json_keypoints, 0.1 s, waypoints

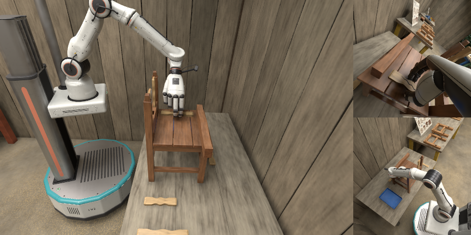R 562 -309 281, 0 0 -100, -31 -95 0, 44, tips 21 33 177, 34 98 178, 8 99 178, -15 60 83, -32 59 76. Base. Camera 283 -1116 780, 27 80 -53, 95 -30 4
{"arm": {"points": [561.7, -309.0, 401.4, 571.7, -278.9, 281.2, 551.7, -340.0, 281.5], "thumb": [21.0, 33.1, 176.5], "index": [33.6, 98.3, 178.2], "middle": [8.3, 99.0, 177.6], "ring": [-14.6, 59.5, 82.8], "little": [-31.9, 58.9, 75.7]}, "base": [0.0, 0.0, 0.000]}

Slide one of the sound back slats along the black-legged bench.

{"arm": {"points": [561.7, -309.0, 401.3, 571.7, -278.7, 281.2, 551.6, -340.2, 281.4], "thumb": [21.8, 33.2, 176.5], "index": [33.6, 98.9, 178.2], "middle": [9.3, 99.0, 177.6], "ring": [-14.6, 57.5, 91.8], "little": [-30.9, 56.9, 80.7]}, "base": [0.4, 0.5, 0.000]}
